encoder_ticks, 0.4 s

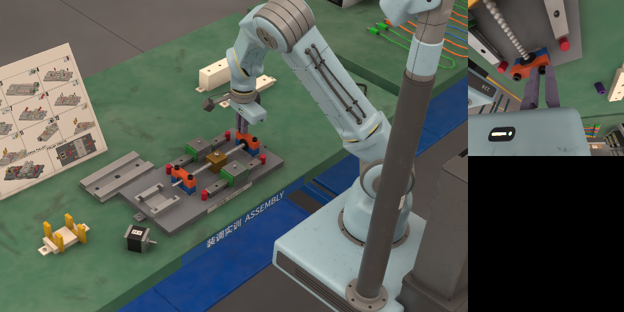R joints -38 35 -46 122 29 46 52, 479 26 80, 0 1 -100, 99 -17 0, 10. Torso joints 526. Base. Camera -554 1141 1217, 53 -56 -63, -70 -71 4
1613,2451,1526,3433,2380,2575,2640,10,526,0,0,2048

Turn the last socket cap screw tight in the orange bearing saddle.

1550,2501,1423,3437,2458,2632,2918,25,526,0,0,2048
